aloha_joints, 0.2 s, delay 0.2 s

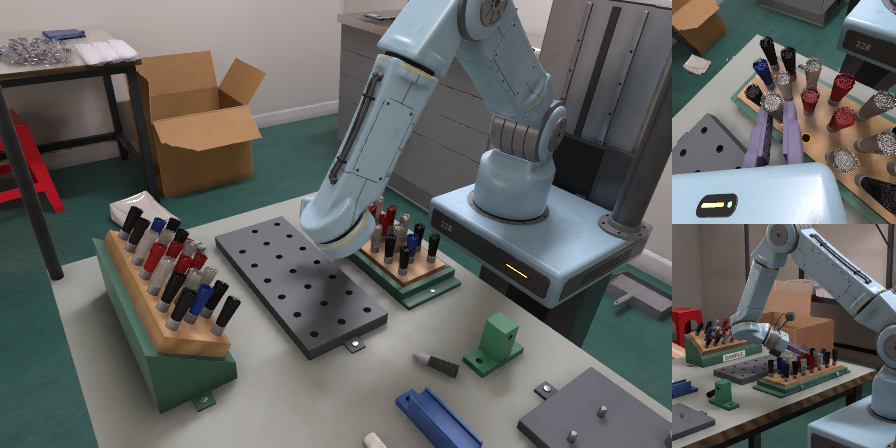R joints -12 46 -6 107 -62 102 -51, 431 -49 876, -64 -63 -44, -71 70 2, 13. Torso joints 466. Base. Camera 879 525 1307, -49 -69 -53, -83 56 3
[-0.218, 0.807, -0.100, 1.868, -1.075, 1.774, -0.897, 0.18, 0.466, 0.000, 0.000, 0.000]

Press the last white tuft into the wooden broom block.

[-0.214, 0.820, -0.097, 1.867, -1.069, 1.756, -0.882, 0.00, 0.466, 0.000, 0.000, 0.000]
